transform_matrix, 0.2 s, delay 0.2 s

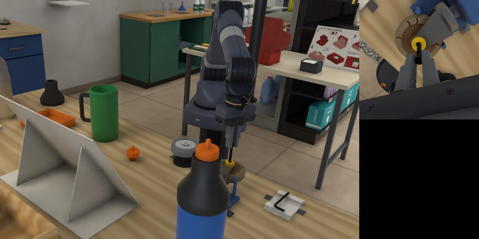R 621 172 963, 0 0 -100, 71 -70 0, 11. Base. Camera 1564 264 1438, -88 -24 -40, -28 96 5
matrix: 0.701 0.713 0.000 0.621 0.713 -0.701 0.000 0.172 0.000 0.000 -1.000 0.963; gripper: 0.011
base: 0.000 0.000 0.000

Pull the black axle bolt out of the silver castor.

matrix: 0.970 0.243 -0.002 0.636 0.243 -0.970 -0.001 0.166 -0.003 0.000 -1.000 0.963; gripper: 0.000
